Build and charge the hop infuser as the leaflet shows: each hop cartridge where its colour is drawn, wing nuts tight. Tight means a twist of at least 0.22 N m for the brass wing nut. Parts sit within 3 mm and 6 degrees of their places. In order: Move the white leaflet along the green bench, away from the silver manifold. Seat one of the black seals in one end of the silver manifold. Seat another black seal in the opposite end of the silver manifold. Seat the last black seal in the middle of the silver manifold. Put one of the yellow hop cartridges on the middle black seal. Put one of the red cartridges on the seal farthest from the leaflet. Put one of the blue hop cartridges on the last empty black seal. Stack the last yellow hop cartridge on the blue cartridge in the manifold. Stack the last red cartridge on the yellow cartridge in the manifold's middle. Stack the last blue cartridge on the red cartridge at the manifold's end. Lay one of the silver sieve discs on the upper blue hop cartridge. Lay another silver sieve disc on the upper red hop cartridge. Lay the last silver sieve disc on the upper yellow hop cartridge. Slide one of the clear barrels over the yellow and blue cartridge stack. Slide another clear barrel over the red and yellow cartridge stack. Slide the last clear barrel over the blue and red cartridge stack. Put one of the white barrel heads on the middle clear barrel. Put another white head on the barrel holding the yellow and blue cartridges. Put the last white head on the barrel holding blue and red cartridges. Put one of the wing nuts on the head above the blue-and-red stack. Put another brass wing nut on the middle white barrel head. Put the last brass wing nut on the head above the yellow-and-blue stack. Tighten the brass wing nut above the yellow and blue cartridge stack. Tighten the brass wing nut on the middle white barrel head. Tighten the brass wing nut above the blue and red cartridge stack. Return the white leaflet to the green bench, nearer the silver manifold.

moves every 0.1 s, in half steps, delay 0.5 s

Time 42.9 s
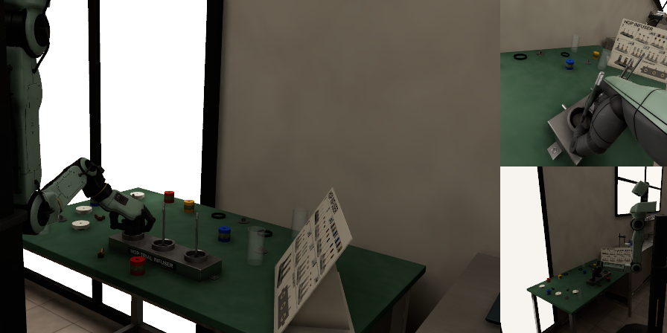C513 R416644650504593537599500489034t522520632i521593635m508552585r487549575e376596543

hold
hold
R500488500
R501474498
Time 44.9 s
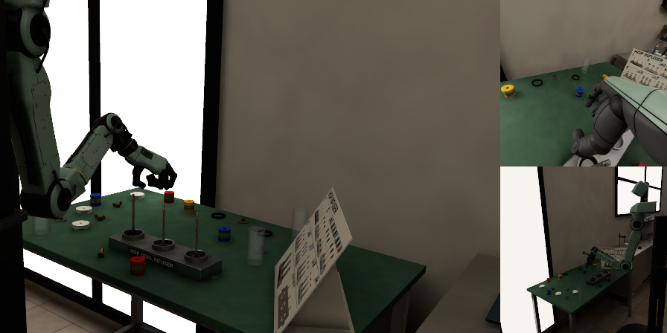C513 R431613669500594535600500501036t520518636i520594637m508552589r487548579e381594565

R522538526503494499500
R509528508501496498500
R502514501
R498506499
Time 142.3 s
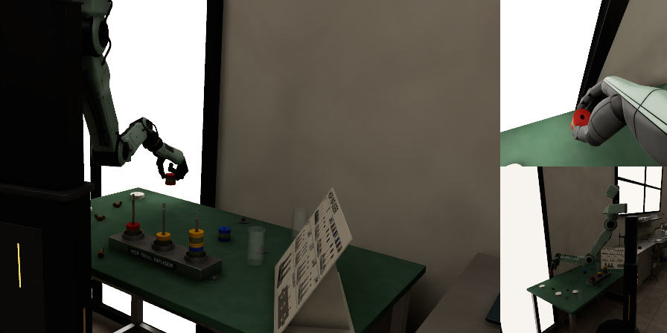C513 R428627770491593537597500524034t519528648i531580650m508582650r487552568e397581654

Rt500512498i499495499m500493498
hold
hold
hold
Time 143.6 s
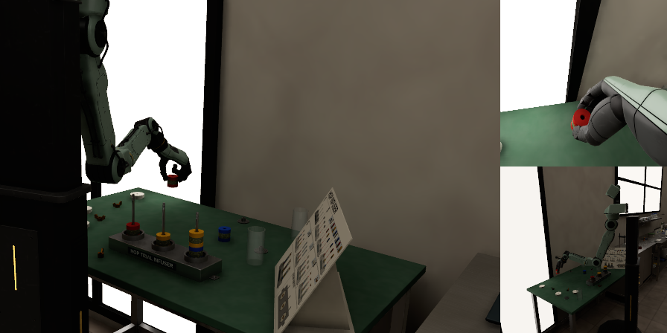C513 R432625751487593535594501534034t519528649i531580650m508582650r487552568e397589633

B455500500
B463500500
B473500500
B485500500
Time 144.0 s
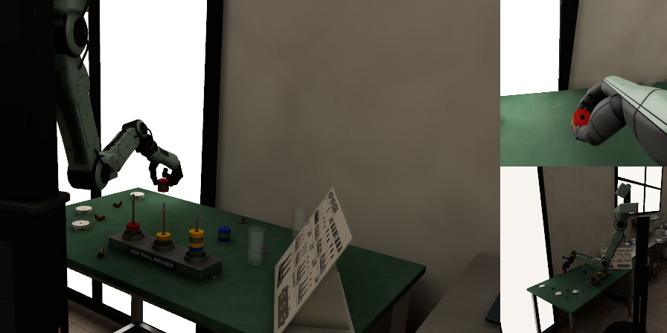C513 R426624729487593535594500534034t519528649i531580650m508582650r487552568e391589612

hold
hold
hold
hold
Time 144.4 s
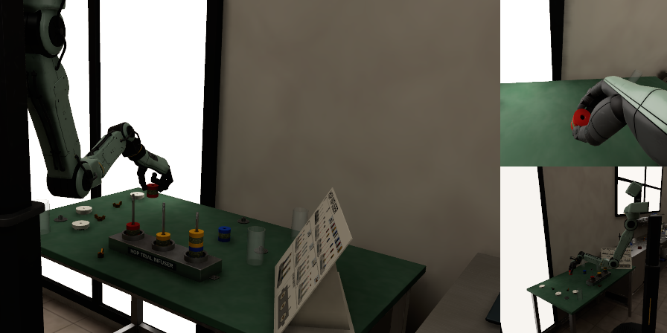C513 R420624709487593536594500534034t519528649i531580650m508582650r487552568e386589592

hold
R499498497
hold
hold
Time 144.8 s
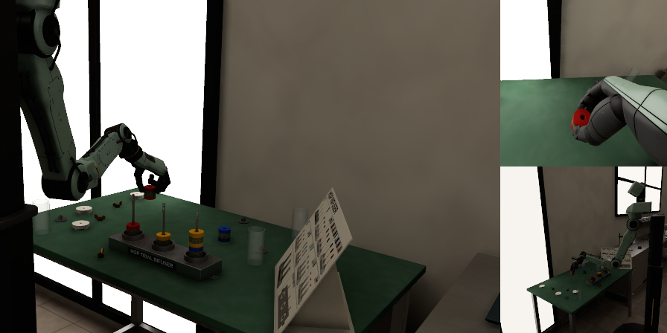C513 R419624707487593535594500534034t519528649i531580650m508582650r487552568e385589589

R501490498500498500500
R504476491500494500500
R508462472500490500500
R516454453500488500500
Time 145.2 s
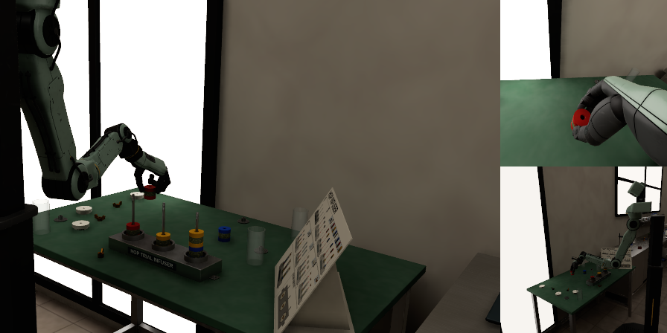C513 R419624706487593535594500534034t519528649i531580650m508582650r487552568e385589589

R525450435500484500500t502513497m500492497
R529454421500480500500t502515497i499493498m499491497
R529458414500480500500t502517496m499490496
R530464412497480501500t501518496i499492498
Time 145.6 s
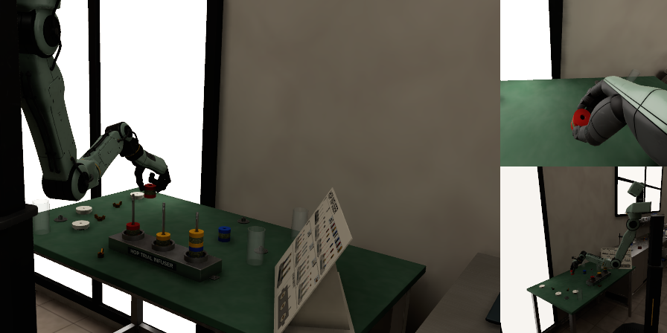C513 R419622706486593535593500536034t519528649i531580650m508582650r487552568e385589588

R530468412497480501500
R531472411500480500500
R532474409500482500500
R532476409497482501500
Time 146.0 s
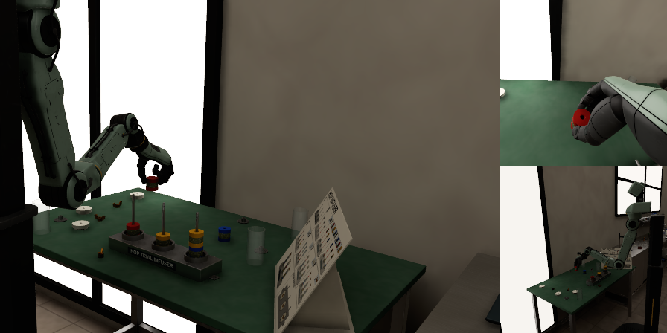C513 R424610690482593533588500548034t520528649i531580650m508581650r487552568e386593575

R531480408497480501500
R532482409498480499500
R533486407498480499500
R532492409497480501500
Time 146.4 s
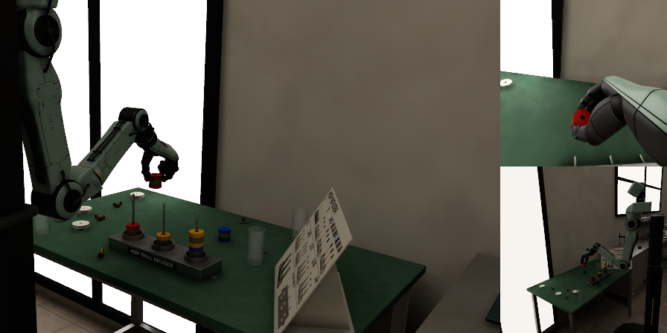C513 R430604672478593530581500559033t520528649i531580650m507581650r487552568e386595567

R528502418499482502500
R523510434499486502500
R514518459497492501500
R506520483497496501500
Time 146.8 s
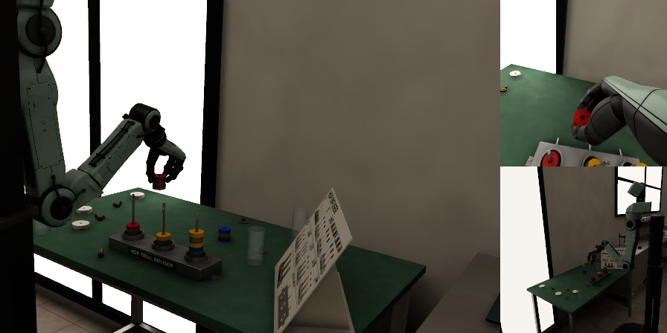C513 R437599649474593526570499572033t520528649i531580650m507581650r487552568e385596558

R502514497
R500504500498498499500t499512497i499495499m501494498
hold
hold
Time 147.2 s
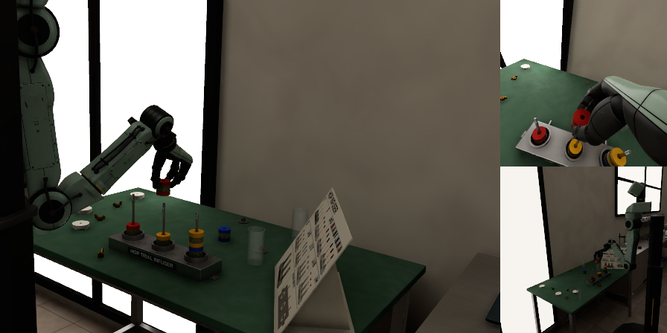C513 R442599634471593523561499579033t520528649i531580650m507581650r487552568e384596555

hold
hold
hold
hold
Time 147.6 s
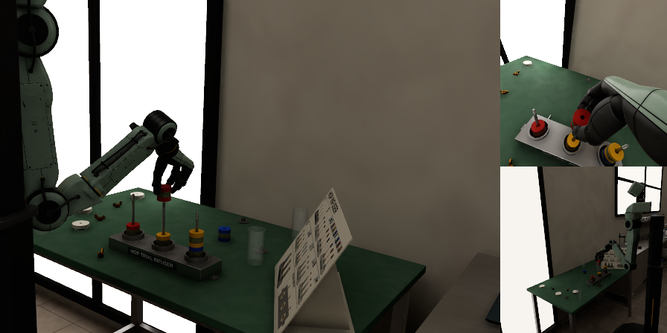C513 R443602632471593522559500580033t520528649i531580650m508581650r487552568e383596555

hold
R497504501
R497508501501500498500
R498514499
R498520499
R500530500
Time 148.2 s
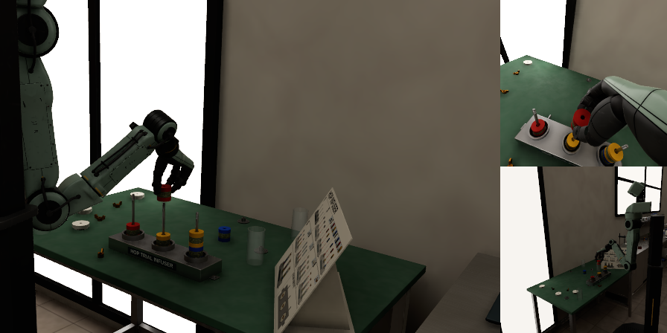C513 R443602632471593521559500581034t519528648i531580650m509582650r487552568e384596555

R500542500
R500552500
R500556500t502512498m499493498
R498560499t502514497i499494498m499492497
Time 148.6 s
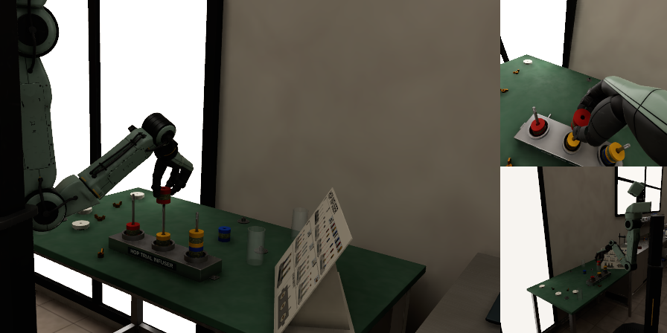C513 R443604632471593522559499581034t519528648i531580650m509582650r487552568e382596554

R500560500t502516497i499493498m499491497
R500552500t502518496i499492498m500490497
R498540499
R498524499
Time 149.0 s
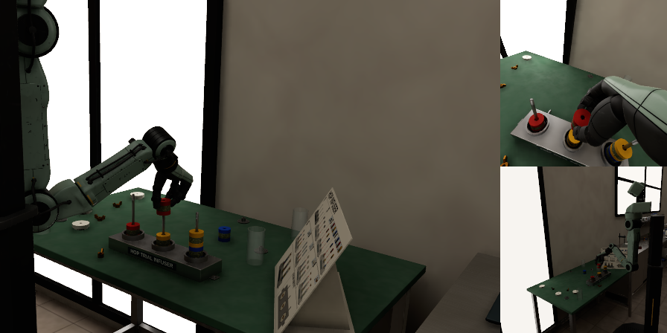C513 R443614632471593522559500581034t519528648i531580650m509582650r487552568e378596551

R500512500
R500506500t501515497i499494498m500492497
Rt501512498i500495499m500493498
hold
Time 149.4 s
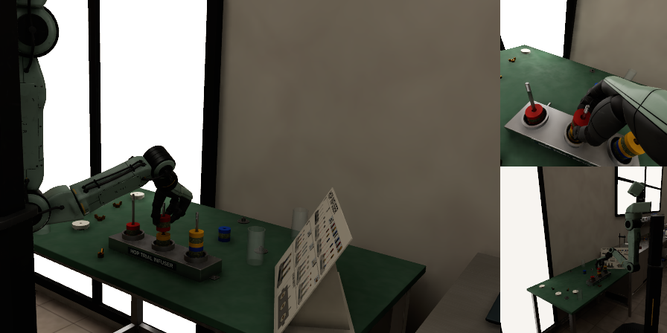C513 R443627632471593522559500581033t519528648i530580650m508581650r487552568e374596549

hold
Rt500506499i499498499m500496499
R499498502t500501500i499500500m500499500
Rt500499500i500501500m500501500
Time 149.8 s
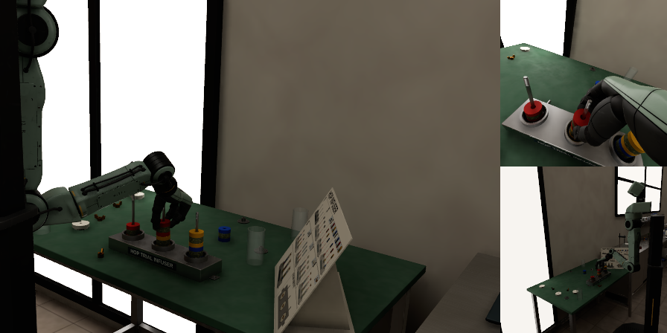C513 R443629632471593522559499581034t519528648i531580650m508581650r487552568e373596548

R500496500i500501500
R498488499t500499500i500501500m500501500
R498474499i500501500m500501500
R500452500t501495500i500505500m500505500r500500501
R502430501t501493500i500510500m500511499r500498505
R510416511t500490500i500512500m500513499r500497508
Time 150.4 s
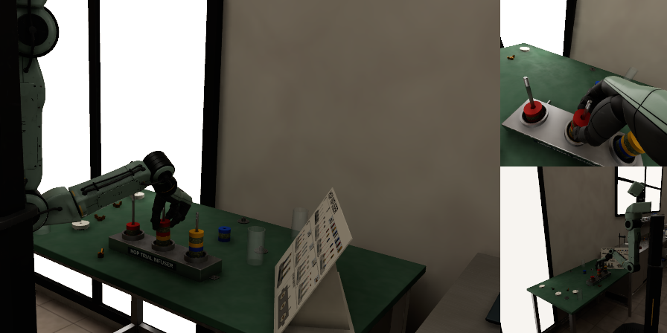C513 R443629632471593522559499581037t519526649i531581650m508582650r487552568e373596549

R519414522t500490500i500513500m500511500r500497508
R538434541499500502500t500490500i500511500m500509500r500499506
R555462559t500494500i500508500r500500504
R563490569
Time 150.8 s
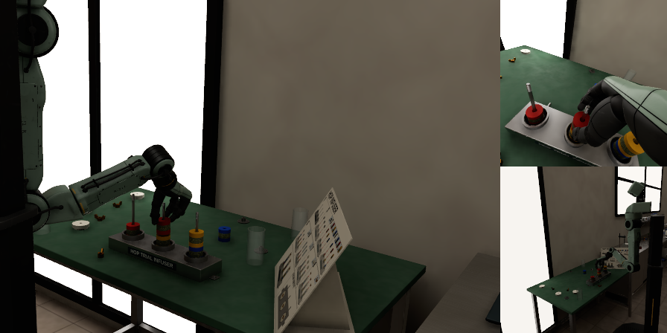C513 R443623632472593522559499580040t519524649i531583650m508585650r487552568e374596549

R566512571
R564530570
R564540567
R561546565503502499500
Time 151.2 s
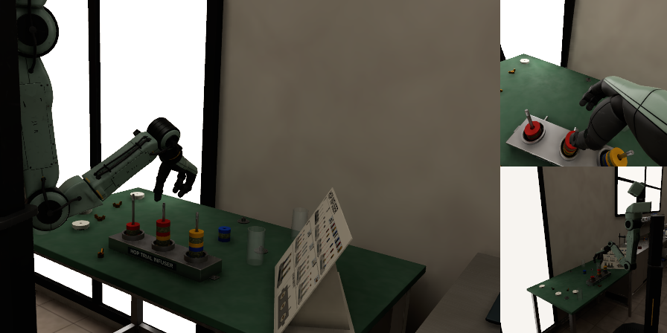C513 R447606637472593522560499580067t519512649i531598650m508599650r487549577e386596556

R559552564
R557558560
R555562559
R551564554
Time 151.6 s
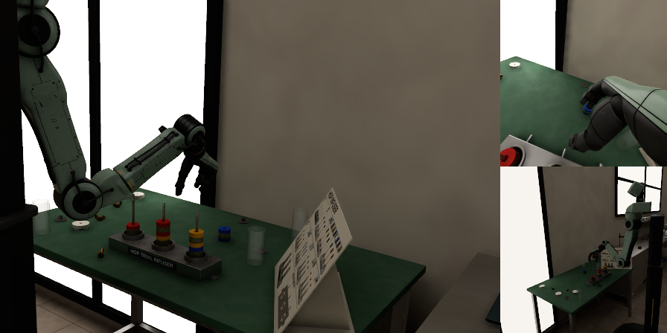C513 R463609654470593521559501581074t519510649i531602650m508602650r487549579e404591570

R545566548
R539568539501502498500
R530568531
R517556518
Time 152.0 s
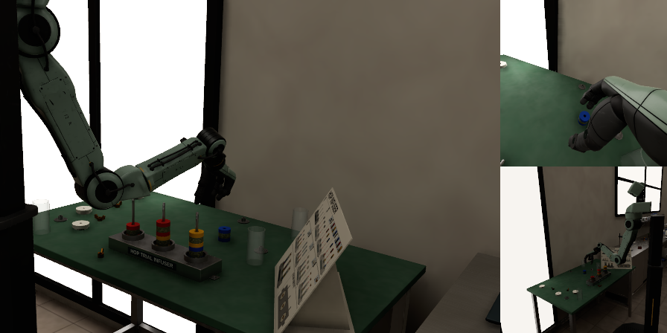C513 R475618666469593521559501581074t519510649i531602650m508602650r487549579e411587577

R505538503
R499520497
R499508497
hold
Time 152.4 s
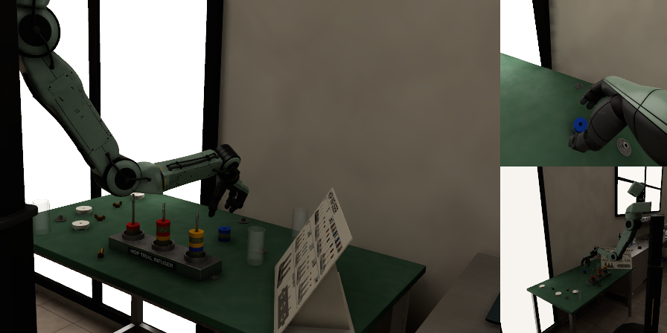C513 R486634678469593521559501581074t519510649i531602650m508602650r487549579e423579586

hold
hold
hold
R498512499t500502500i500499500m500499500
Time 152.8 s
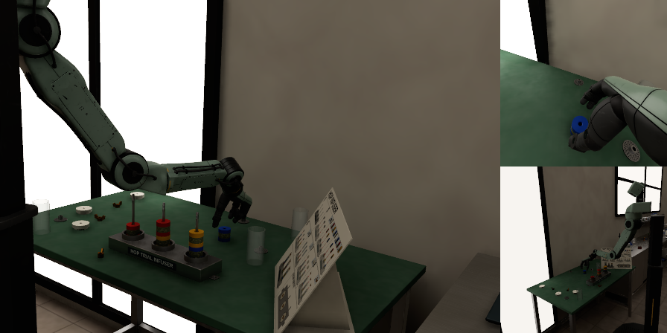C513 R487641680470593522559501580074t519510649i531602650m508602650r487549579e423578587

R501526498t500506500i500496500m500496500
R501532498t500509500i500492500m500492500
R501532498t500511500i500490500m500490500
R500524500t500511500i500489500m500489500
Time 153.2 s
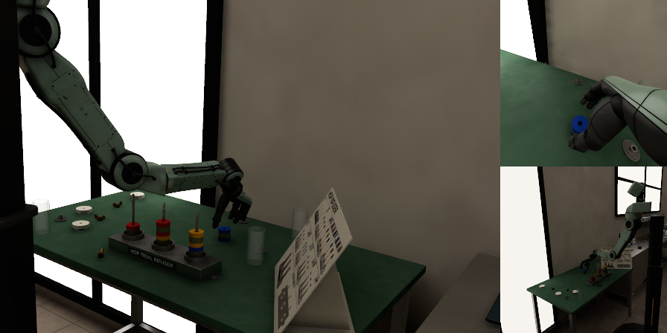C513 R487641680470593522560500580074t519510649i531602650m508602650r487549579e423579587

R500512500t500510500i500489500m500489500
R500504500t500509500i500489500m500489500
Rt500509500m500490500
Rt500500499i500494500m500499500
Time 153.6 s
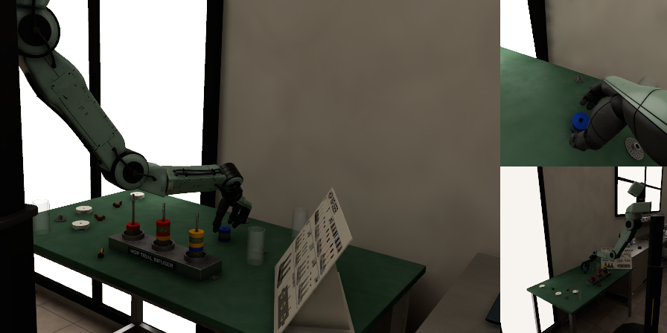C513 R487646679470593522560500580065t519515649i531598650m508598650r487549579e424578587

Rt500502499i500498499m500498499
Rt501510498i499496499m500495498r500500498
R500498500t501518496i499494498m500492497r500500496
R500490500t501516497
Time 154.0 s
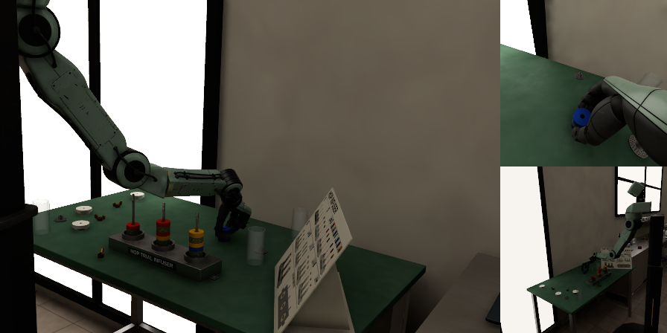C513 R487650679470593522560500580038t519527649i531585650m508585650r487549579e425577588

R500480500t501516496i499492498m500492497r500500497
R500466500t501515497r500500497
R500452500r500500497
R500452500r500500497
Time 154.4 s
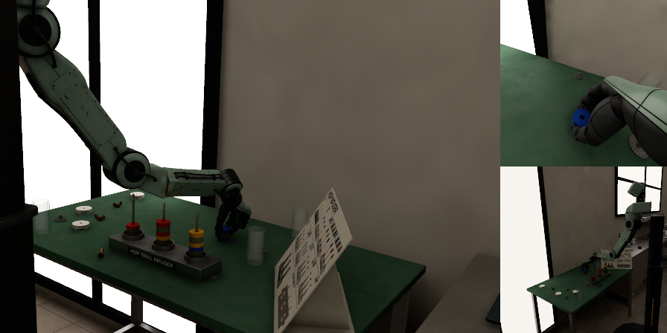C513 R487650679470593522560500580036t519527649i531581650m508583650r487549579e424577588

R500460500t501517496m499491497r500501497
R499476502t501518496i499492498r500501497
Rr500501497
R500500500
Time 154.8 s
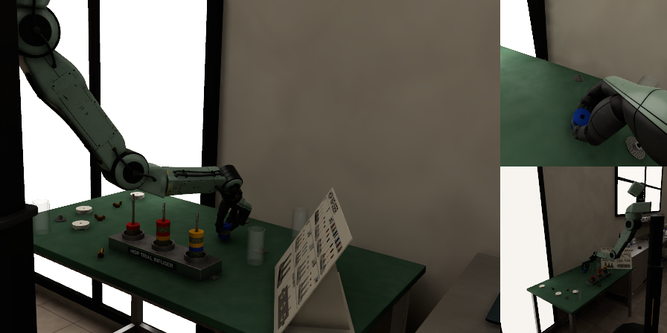C513 R487645679470593522560500580034t520529648i531581650m508582650r487549574e424578587

Rr500501498
R500496500
R497488498502498501500
R491476496
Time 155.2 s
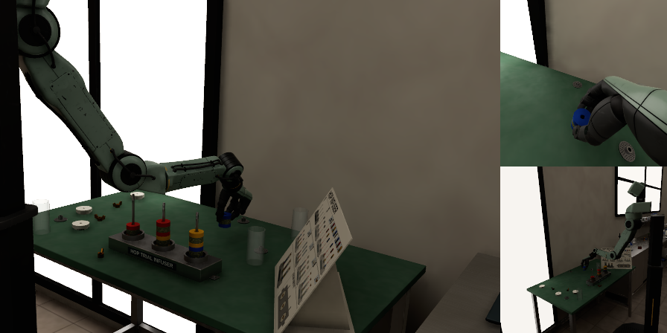C513 R487637679470593522560500580034t519529648i531581650m508582650r487550570e423579587

R476458489500496500500
R457444482498494499500
R438442474500492500500
R426442471500490500500
